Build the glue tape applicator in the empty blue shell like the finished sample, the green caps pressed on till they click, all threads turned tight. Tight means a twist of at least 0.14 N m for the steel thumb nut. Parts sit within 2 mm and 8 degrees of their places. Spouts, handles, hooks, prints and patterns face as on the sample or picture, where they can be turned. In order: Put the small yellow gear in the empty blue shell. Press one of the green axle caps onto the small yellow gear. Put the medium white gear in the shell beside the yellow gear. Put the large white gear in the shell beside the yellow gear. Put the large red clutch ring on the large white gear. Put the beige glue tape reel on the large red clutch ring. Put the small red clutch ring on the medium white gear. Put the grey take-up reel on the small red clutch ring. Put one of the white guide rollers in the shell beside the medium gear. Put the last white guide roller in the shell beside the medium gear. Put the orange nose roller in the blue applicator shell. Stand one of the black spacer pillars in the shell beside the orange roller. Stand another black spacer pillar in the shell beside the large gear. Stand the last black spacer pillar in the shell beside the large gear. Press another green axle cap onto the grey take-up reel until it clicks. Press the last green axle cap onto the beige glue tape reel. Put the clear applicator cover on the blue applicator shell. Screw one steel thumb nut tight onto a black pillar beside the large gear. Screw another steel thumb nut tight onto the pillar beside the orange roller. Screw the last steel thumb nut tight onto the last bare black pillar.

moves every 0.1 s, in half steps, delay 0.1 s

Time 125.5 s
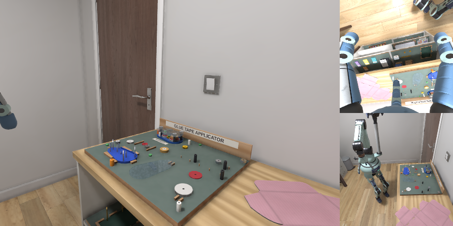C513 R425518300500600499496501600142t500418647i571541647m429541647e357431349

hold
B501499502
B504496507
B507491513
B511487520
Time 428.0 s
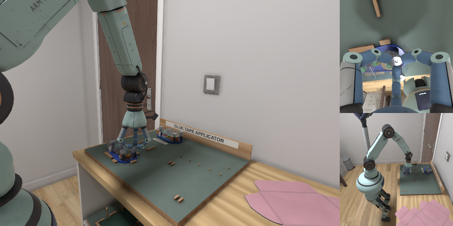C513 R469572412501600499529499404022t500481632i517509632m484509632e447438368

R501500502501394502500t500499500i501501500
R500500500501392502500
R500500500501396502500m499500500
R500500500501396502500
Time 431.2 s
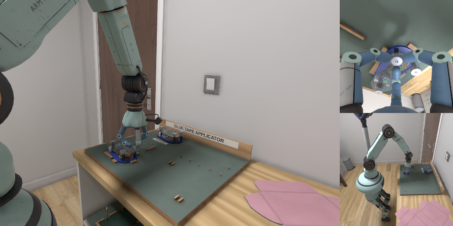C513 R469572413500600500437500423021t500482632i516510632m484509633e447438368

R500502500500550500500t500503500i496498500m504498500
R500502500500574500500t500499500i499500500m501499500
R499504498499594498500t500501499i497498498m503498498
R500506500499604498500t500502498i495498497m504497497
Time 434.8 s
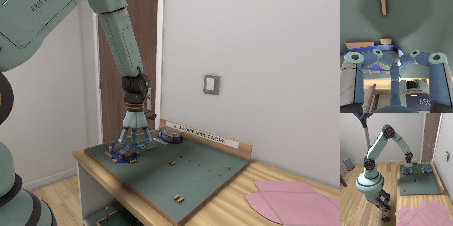C513 R469573412500600499526499404016t500484631i512509631m484506632e448439368

R500498500500470500500t500498500i502501500m498501500
R498500501500452500500t500497500i503501500m497502500
R498500501501434502500
R500500500501424502500i502501500
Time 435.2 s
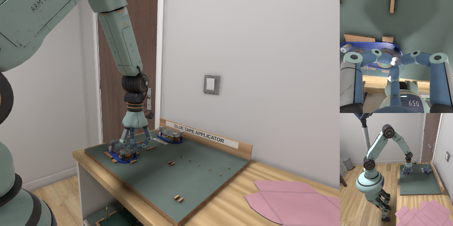C513 R469573412500600499547499412019t500482631i514510631m483506632e448439368

R500500500501418502500
R500500500500418500500t500499501i502500501m500502500
R500500500500416500500m501502500
R499500498501418502500i502500501m501502500
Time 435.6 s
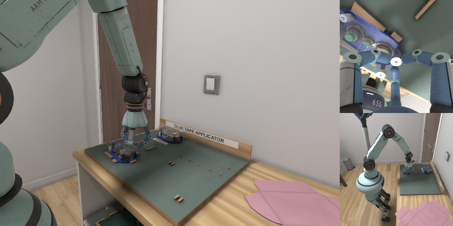C513 R469573413500600499589500454023t500481632i516510631m481508632e448439368

R499500498501418502500
R500500500501422502500
R498502501500444500500
R498506501500470500500
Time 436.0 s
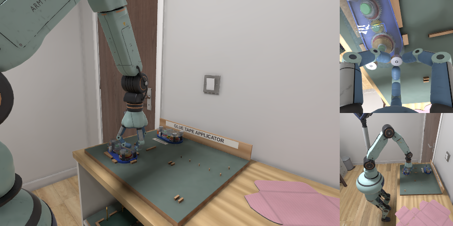C513 R469572412500600500599500514024t500480632i517510632m482510632e448438368

R500504500500488500500
hold
hold
hold
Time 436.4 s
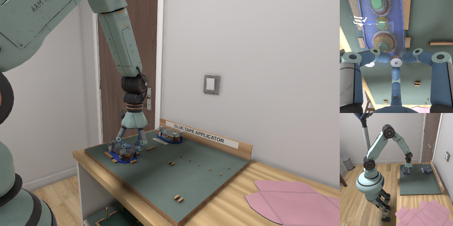C513 R469573413500600500596500527025t500480632i517510632m482510632e448439368

Rt500505500i496497500m504498500
R500500500500504500500
R500500500500510500500t500505500m504498500
R500502500500514500500t500499500i499500500m501500500
R500502500500522500500t500503497i494497496m506497496
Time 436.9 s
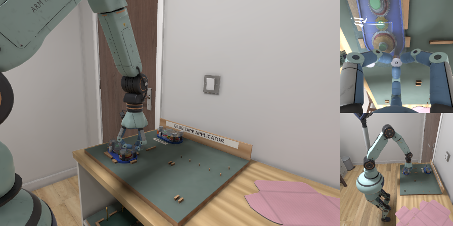C513 R469573412500600500598500522018t500484633i515508633m485509633e448439368

R500502500500530500500t500507495i489494492m511493492
R500504500500540500500t500510493i486493489m514491489
R500504500500552500500i487494490m512492490
R500504500500556500500i487495491m512491491
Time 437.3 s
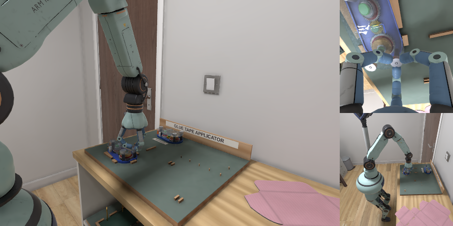C513 R469574412500600500600500497016t500484631i515506631m487509632e448439369

R500504500499560498500t500509495i486496492
R500504500499560498500m510489492
R500506500500558500500i485497492
R500506500498544501500
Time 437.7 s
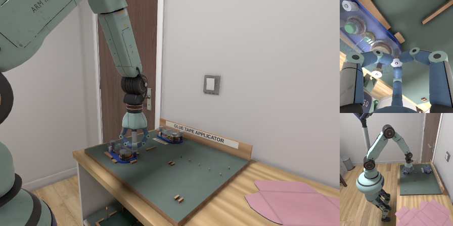C513 R469574412500600500589500454016t500485631i516505631m488510631e448439369

R500506500498528501500i484498492m509488492
R500506500500522500500
R500500500500496500500i484499491m509487491
hold
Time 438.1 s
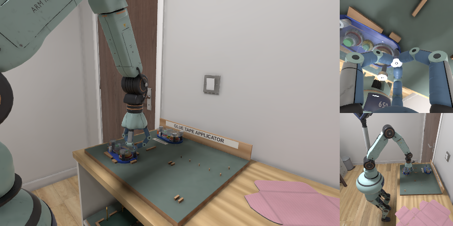C513 R469574412500600500578500437016t500485631i516505631m488511631e448439369

Ri484499491m509486491
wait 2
Rt500506496i489499494m507490494
Rt500502499i496500499m502497499
Rt500499500i501501500m499501500
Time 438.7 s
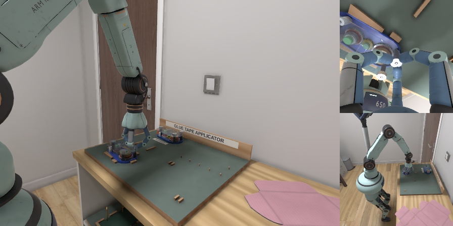C513 R469574412500600500582500442016t500484632i515505631m487510632e448439369

Rt500496500i503502500m497502500
Rt500495500i504503500m496502500
Ri503502500
Ri502502500m497500500
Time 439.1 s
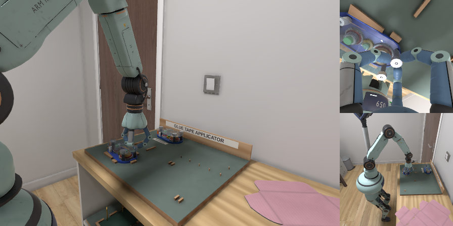C513 R469574412500600500581500442025t500479632i519508632m484512632e448439369

Ri501502500
Rt500499501i500503501m498499501
R500498500
hold
R500496500
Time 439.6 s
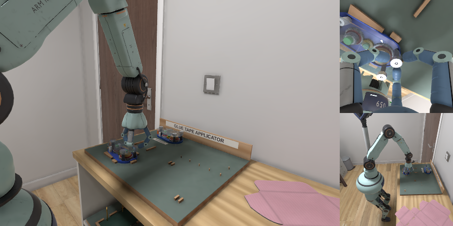C513 R469573412500600500581500442028t500478633i519511632m481512633e448439368

R500490500
R500480500
R500468500
R500448500
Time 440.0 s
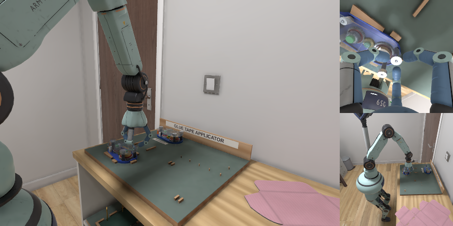C513 R469571412500600500581500442028t500478633i519511632m481512633e447438367

R500432500
R500424500
R500428500
R501444502
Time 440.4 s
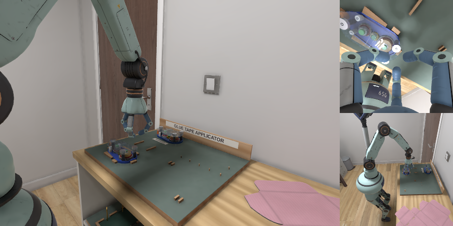C513 R469556412500600500581500442028t500478633i519511632m481512633e442430357

R500462503
R498482501
R500496500
hold
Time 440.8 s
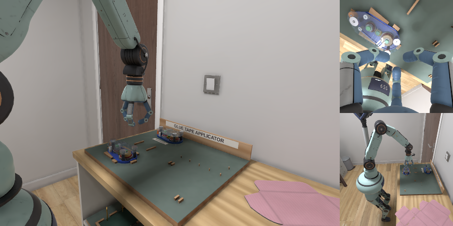C513 R469549412500600500581500442028t500478633i519511632m481512633e441428354

hold
R500500500
hold
hold
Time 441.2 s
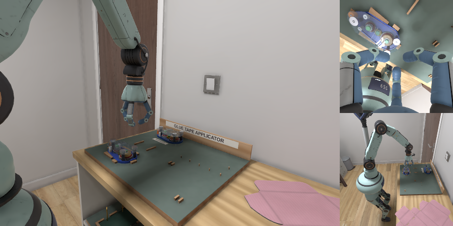C513 R469549412500600500581500442028t500478633i519511632m481512633e441428355

hold
hold
hold
hold
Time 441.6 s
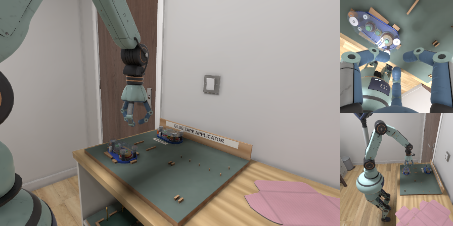C513 R469549412500600500581500442028t500478633i519511632m481512633e441428355

hold
hold
hold
hold
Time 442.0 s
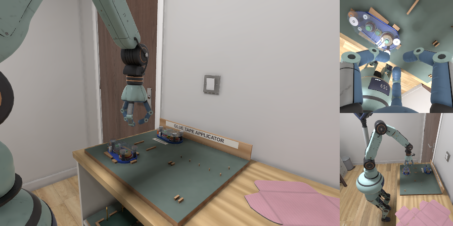C513 R469549412500600500581500442028t500478633i519511632m481512633e441428355

done
